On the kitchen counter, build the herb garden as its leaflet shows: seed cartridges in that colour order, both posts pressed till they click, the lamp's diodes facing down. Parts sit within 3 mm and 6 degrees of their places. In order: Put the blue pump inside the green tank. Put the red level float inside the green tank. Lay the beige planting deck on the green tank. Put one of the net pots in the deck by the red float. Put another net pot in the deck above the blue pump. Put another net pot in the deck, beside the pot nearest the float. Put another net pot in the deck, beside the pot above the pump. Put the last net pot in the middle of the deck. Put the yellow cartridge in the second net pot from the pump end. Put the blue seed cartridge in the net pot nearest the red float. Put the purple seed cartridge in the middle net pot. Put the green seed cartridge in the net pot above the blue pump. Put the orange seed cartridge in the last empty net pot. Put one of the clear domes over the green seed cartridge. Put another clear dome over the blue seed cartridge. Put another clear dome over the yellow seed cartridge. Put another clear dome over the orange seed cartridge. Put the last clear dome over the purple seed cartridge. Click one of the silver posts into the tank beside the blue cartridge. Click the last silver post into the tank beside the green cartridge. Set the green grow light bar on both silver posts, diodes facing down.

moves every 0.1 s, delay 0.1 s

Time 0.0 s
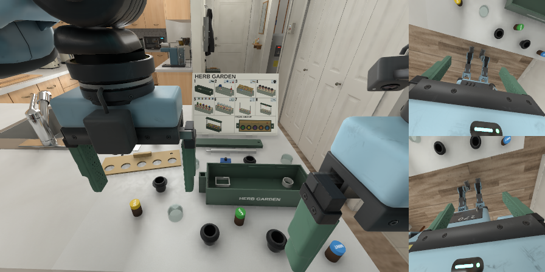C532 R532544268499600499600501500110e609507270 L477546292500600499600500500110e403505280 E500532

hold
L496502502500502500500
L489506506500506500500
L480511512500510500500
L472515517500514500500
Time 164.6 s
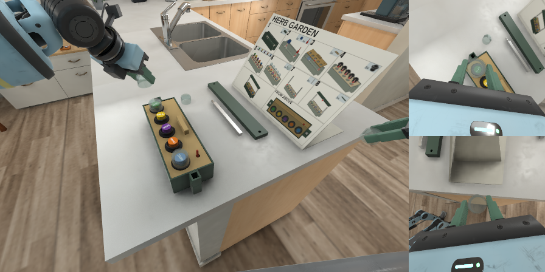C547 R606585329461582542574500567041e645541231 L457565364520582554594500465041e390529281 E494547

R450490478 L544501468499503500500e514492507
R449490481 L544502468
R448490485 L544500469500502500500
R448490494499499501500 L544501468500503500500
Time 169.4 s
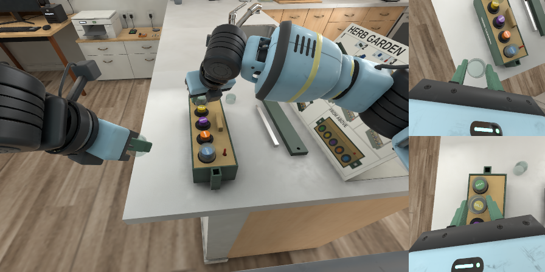C547 R495578361480582554594500535041e580542307 L463570310525582552591499458041e374527266 E494547

hold
hold
hold
hold
R499510499501500500500
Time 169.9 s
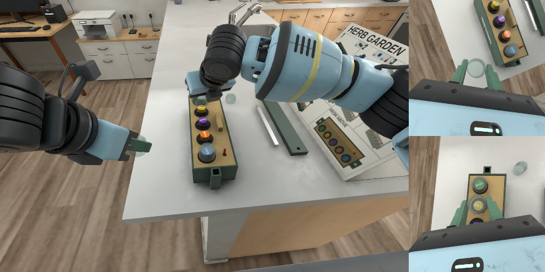C547 R495578361480582554594500535041e580542307 L463570310525582552591499458041e374527266 E494547

R498518498501501500500
R499518499501506500500
R500511500500511500500
R500509500500514499500
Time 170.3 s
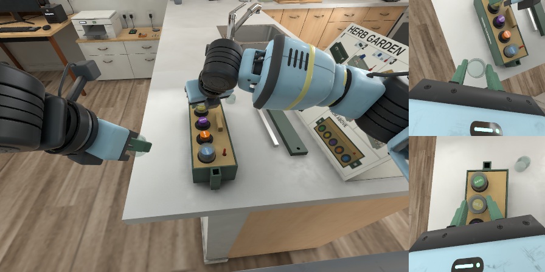C547 R495583361482581556595500531041e579545307 L463570310525582552591499458041e374527266 E494547

R501508500500514499500
R500505500500509500500
hold
hold
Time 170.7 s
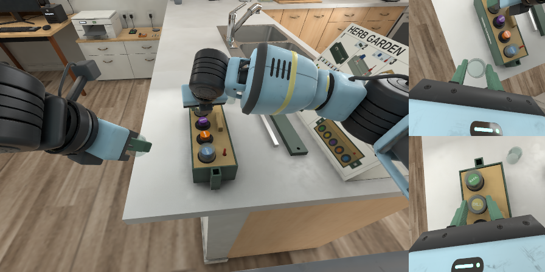C547 R495586361493581558599499514041e574546308 L463570310525582552591499458041e374527266 E494547

hold
hold
R500502500499500500511
hold
hold
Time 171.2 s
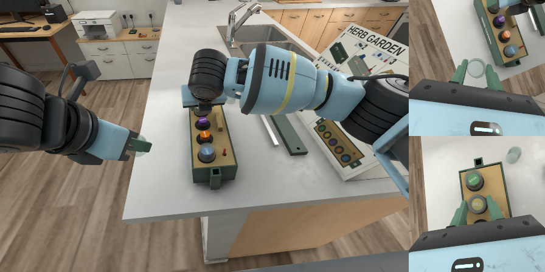C547 R495586361493581558599499513049e574546308 L463570310525582552591499458041e374527266 E494547

hold
R501495500 L503500502
R500488500 L508501505
R502478503500499500500e502486500 L515502509
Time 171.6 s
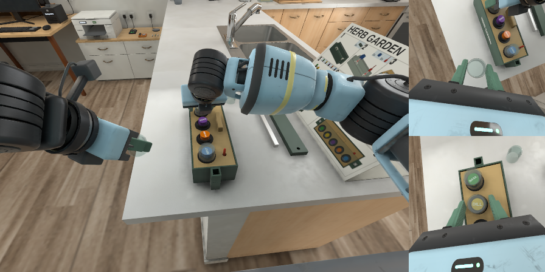C547 R495586361493581558599499513052e574546308 L463570310525582552591499458041e374527267 E494547

R505469507500498500500e502481500 L521503512
R513469516499497500500 L526504516
R521480527497495500500 L531505519
R527492536496494500500 L534506521e534498525
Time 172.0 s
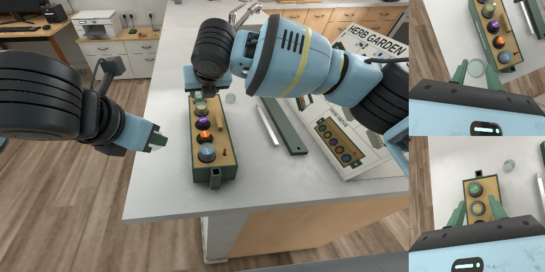C547 R498574364492582557599499516052e576539307 L472571316525582552591499458041e383527275 E494547

R529498539496493499500 L536505522e535497523
R529500539496493499500 L537505523
R529501539496493499500 L537507522
R528505538497493499500 L532509519
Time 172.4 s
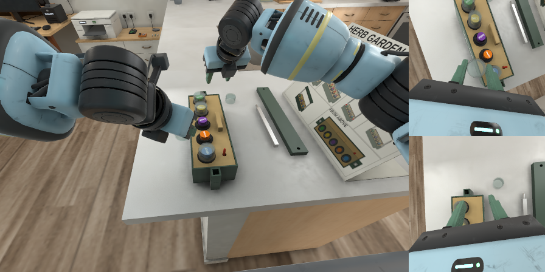C547 R510572380487586550597500526052e578539307 L487574325524582552591499458041e398526285 E494547

R527513536497493499500 L522511514501500500500
R523524530498495499500 L512509508
R516536522499497499500
R509538513499498499500
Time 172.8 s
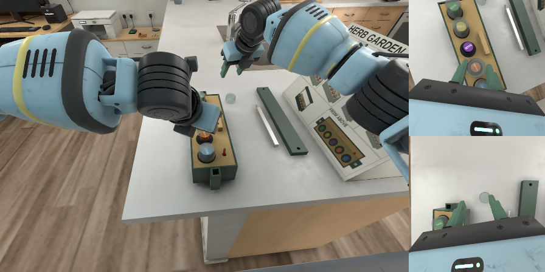C547 R521578395483588543594501535052e573541308 L498578332524582552591500458041e409529290 E494547

R503530505
R501518501
R500508500
hold
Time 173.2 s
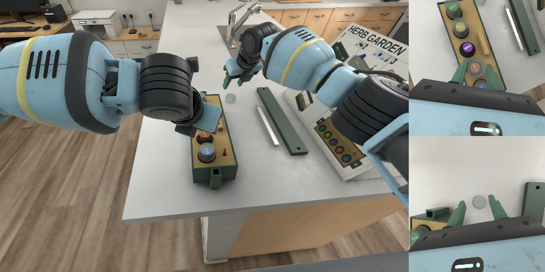C547 R524591399483589542593500537052e571547308 L498578332524582552591500458041e409529290 E494547

hold
R500500500
hold
hold
R500507501500500500516 L501509502
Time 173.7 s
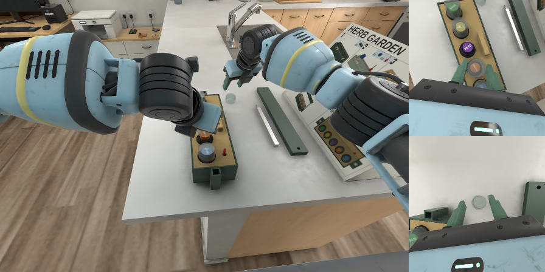C547 R524591399483589542593500537052e571548308 L498578332524582552591500458041e409529290 E494547

R499515502e496503500 L501518503500499500500e502507502
R499522502500499499500e496506500 L500518503500494500500
R499523501 L499511501500489500500
R500524499500500500500 L500509500500486500500
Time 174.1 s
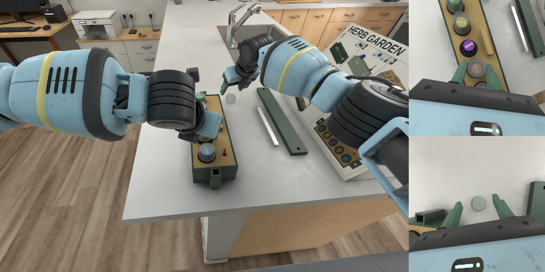C547 R524598400483589542593500538068e570549308 L498584333521582554593500464041e410532291 E494547

R500518500 L500510500500487500500
R500511501 L500510500500492500500
L500510501499497501500
hold
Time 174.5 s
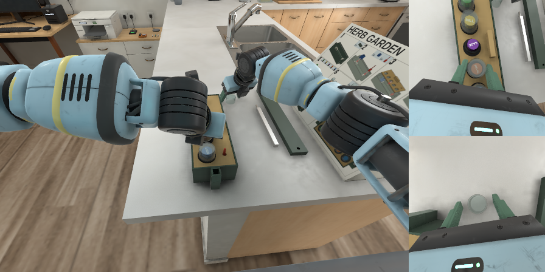C547 R523605400483589542593500538068e569554308 L498584333514581558598499478041e414532293 E494547

hold
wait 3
R501500502
hold
hold
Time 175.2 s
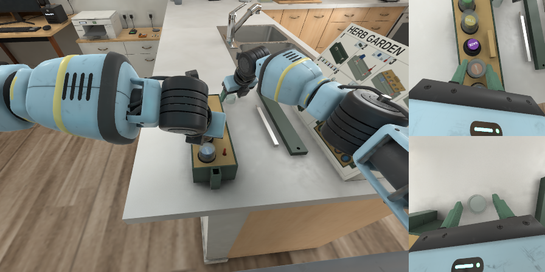C547 R524604400483589542593500538068e569554308 L498584333513581557598499479041e414532293 E494547

R500501502
hold
hold
L500506501
L500502500
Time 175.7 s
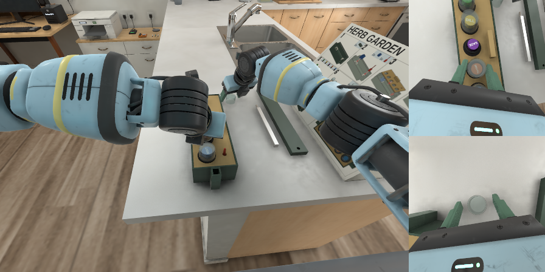C547 R523604400483589542593500538068e569554308 L498584333513581557598499479041e414532293 E494547

R501500501 L500497500
L500494500
L500494500
L500497500
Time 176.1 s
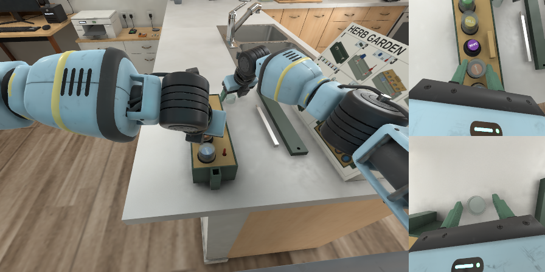C547 R524604400483589542593500538068e569553308 L498583333512582557598500479041e415531293 E494547

hold
hold
hold
hold
L501502499501500500500
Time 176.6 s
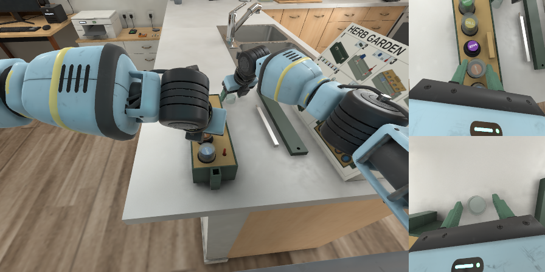C547 R524604400483589542593500538068e569553308 L498582333513582557598500479041e415531293 E494547

L501504499502499499500
L500506499502494499500e507501502
L499508500501488500500e512499503
L499509501500486500500
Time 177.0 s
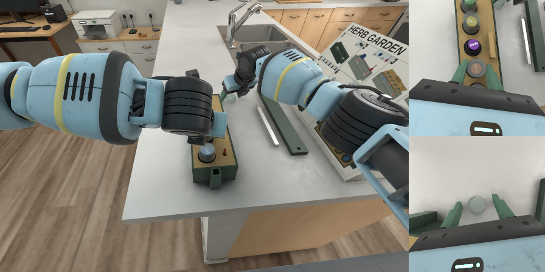C547 R524604400483589542593500538068e569553308 L498584332510580559599499485041e416531293 E494547

L499508501500487500500
L499506500500492500500
L500502500500497500500
hold
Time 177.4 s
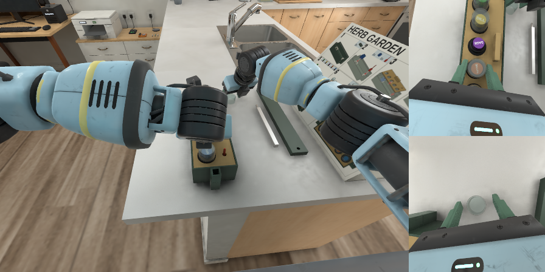C547 R524605400483589542593500538068e569553308 L497586333500580560600500500041e421532294 E494547

hold
hold
R500500500500500500460 L500502500499500500511
R500500500500500500460
R500500500500500500460
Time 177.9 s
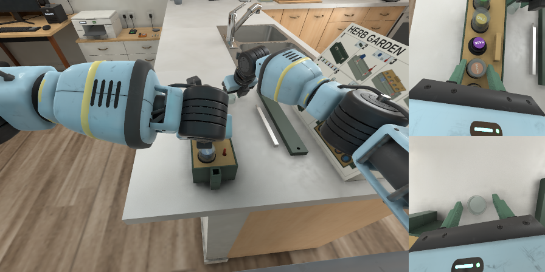C547 R523604400483589542593500538061e569553308 L497587333500580560600500501052e422532294 E494547

R500500500500500500460
R500500500500500500460
R500501500500500500490
R500495500500500500490 L500495500
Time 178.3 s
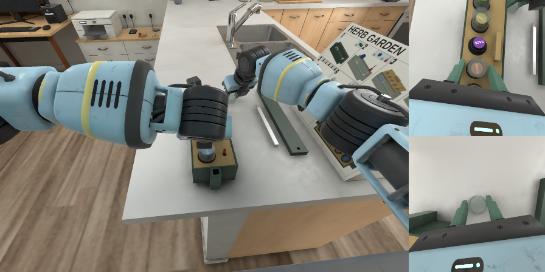C547 R524604400483589542593500538041e569553308 L497587333500580560600500501052e421533294 E494547

R501483501500500500490 L500488500
R501468501 L497478498499500500500
R499455499 L491469494496500500500
R495449492 L482470487491500500500e481481492
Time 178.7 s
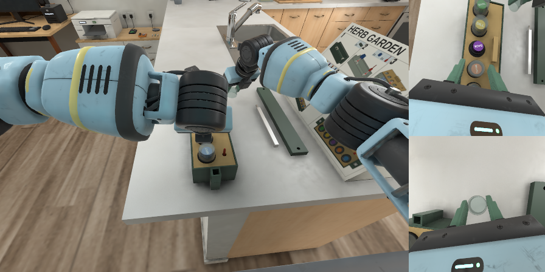C547 R524595400483589542593500538041e569550308 L496580332500581558600500501052e421530294 E494547

R489451481 L473482480486500500500
R484463470e520482498 L467493476484500500500
R479479459499501500500e524489496 L466499475482500500500
R476491453 L466500476482500501500
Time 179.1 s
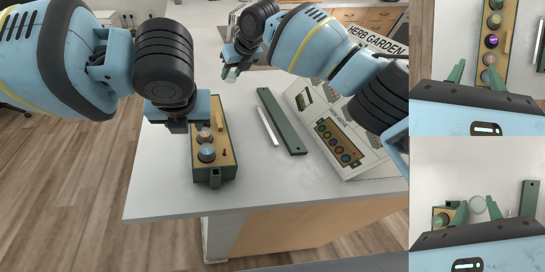C547 R519576390484589543593499537041e575541308 L484573323500591541600499501052e410525290 E494547

R474497451 L466500475482500501500
R474501450 L465500474482500500500
R474502450499501500500 L465499475482500500500e473504486
R474502450 L470499478484500500500e477503487
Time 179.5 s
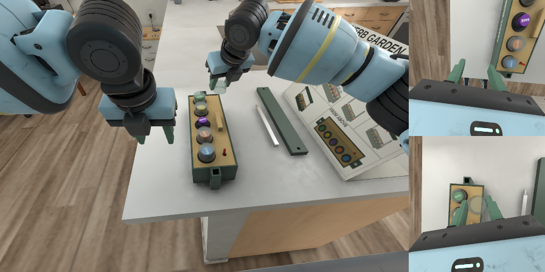C547 R508574369484589543593499536041e582540306 L469572312501599515600499501052e397527285 E494547

R473504450e496497501 L478500484488500500500e484502490
R477508456498500500500 L487501490493500501500
R484511470 L494500496497500501500
R491511483
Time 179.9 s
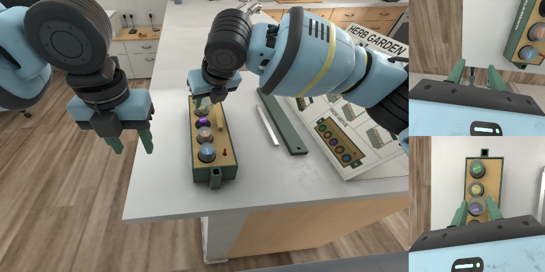C547 R498576350485589543594499535041e581539306 L461571306500600501600500500052e390528281 E494547

hold
hold
hold
hold
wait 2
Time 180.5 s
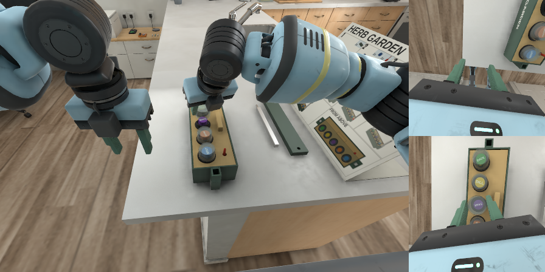C547 R496578347485589542594500535041e580540306 L461571306500600500600500500052e390528280 E494547

hold
R499501499
hold
R500500499500501500500
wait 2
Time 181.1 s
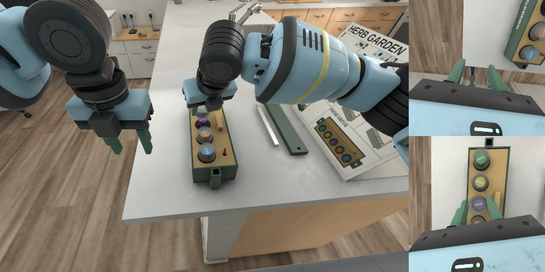C547 R496578346485589542594500534041e580541306 L461571306500600500600500500052e390528280 E494547

R500508499501500501500
R500516499502499502500
R500516499501494501500
R500511499500488500500
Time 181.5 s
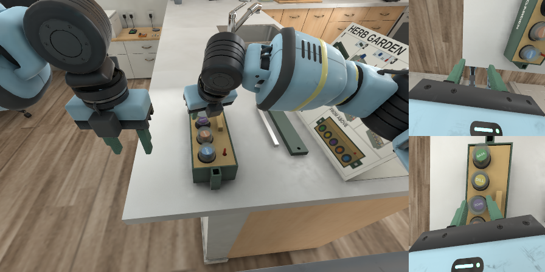C547 R496582346483588544593500536041e581543306 L461571306500600500600500500052e390528280 E494547

R500508500500486500500
R500507500500487500500
R500504500500492500500
hold
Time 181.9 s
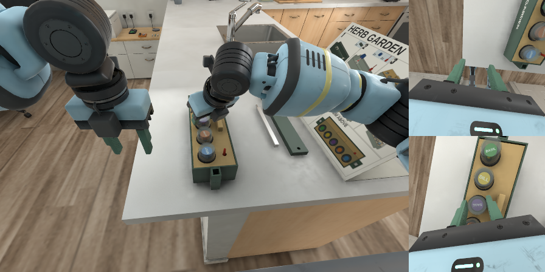C547 R496586346475589539585500553041e585546305 L461571306500600500600500500052e390528280 E494547

hold
hold
hold
R500500500500500500511
hold
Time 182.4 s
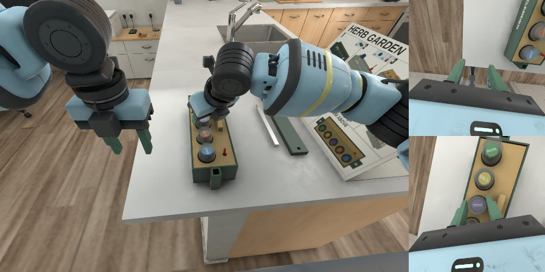C547 R496586346475589539584500554042e585546305 L461571306500600500600500500052e390528280 E494547

hold
hold
R500496500 L497500504
R500489500e500491500 L490500510
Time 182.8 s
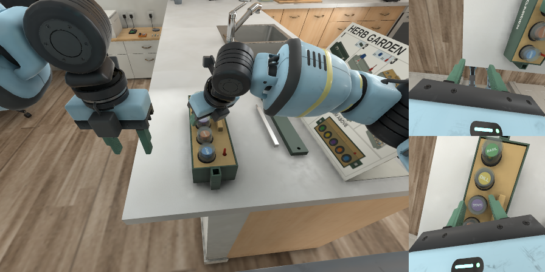C547 R496586346475589539584500554052e585546305 L461571306500600500600500500052e390528280 E494547

R503478500e503485499 L480500519
R510466499e509482497 L471500529
R519460498e514481495 L467500535
R526459497e520481492 L466500536
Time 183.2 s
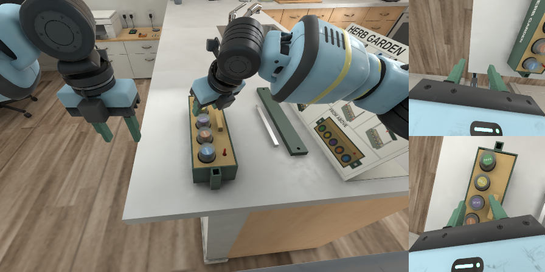C547 R499575346474588539584501554052e587541305 L451572316500600500600500500052e386529278 E494547

R530460496500499500500e522482490 L470499532
R531461497e522483489 L477499523
R531461497 L486500514
R531461497
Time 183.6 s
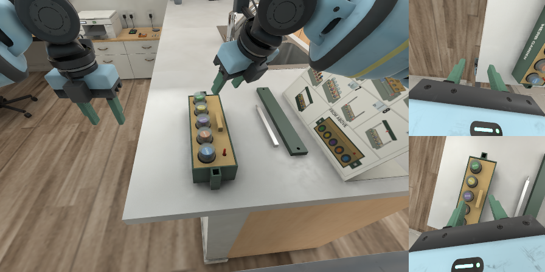C547 R512557345474588539584501555052e596533301 L439572328501600500600499500052e384531277 E494547

R531461497
R531462496500501500500
R531461496
R531461497
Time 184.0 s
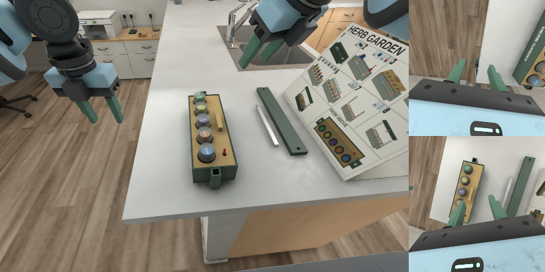C547 R525540343474588539584501554052e604527295 L439572329500600500600500500052e384531277 E494547

R526467498e509484489
R520475498
R512485499
hold
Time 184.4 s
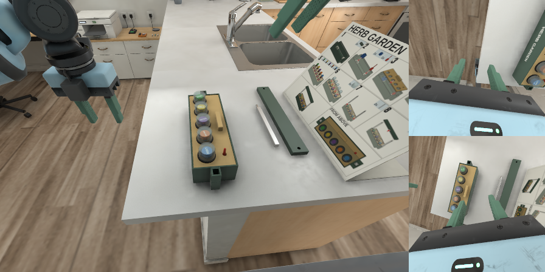C547 R536526342474588539584501554052e608520291 L439571328500600500600500501052e384531277 E494547

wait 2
R500500500
hold
B500499500
B500496500
